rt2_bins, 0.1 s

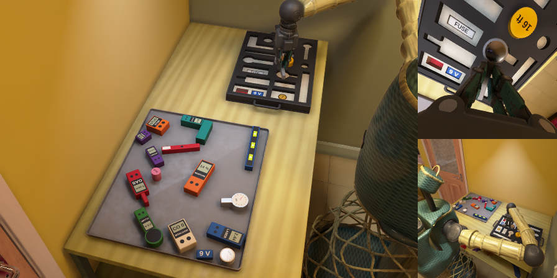R 549 -399 923, 0 1 -100, -92 -40 -1, 13. Base. Camera 326 936 1899, 26 -63 -73, -93 -38 0

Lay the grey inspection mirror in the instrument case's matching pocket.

0 123 110 128 127 129 121 233 128 128 128
